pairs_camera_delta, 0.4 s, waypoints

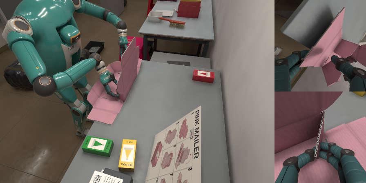R -114 18 984, 51 83 22, -65 54 -54, 0, tips 0 -10 144, 12 6 144, -12 3 144. L -84 -238 1210, 12 99 2, 36 -2 -93, 50, tips 0 34 146, 12 -32 146, -12 -34 147. Base. Camera 726, -3 -71 -70

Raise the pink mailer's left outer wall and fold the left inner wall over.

R: position x=+1 y=+15 z=+10 rotation rx=+0.4 ry=-1.5 rz=+1.2 grip=+1 thumb thumb_x=+0 thumb_y=+23 thumb_z=-13 index index_x=+0 index_y=-17 index_z=-6 middle middle_x=+0 middle_y=-15 middle_z=-8 | L: position x=+13 y=-16 z=-69 rotation rx=-0.2 ry=+18.5 rz=+2.5 grip=-1 thumb thumb_x=+0 thumb_y=+0 thumb_z=-1 index index_x=+0 index_y=+0 index_z=+0 middle middle_x=+0 middle_y=+2 middle_z=+0 | base forward=+0 left=+0 turn_left=+0.0
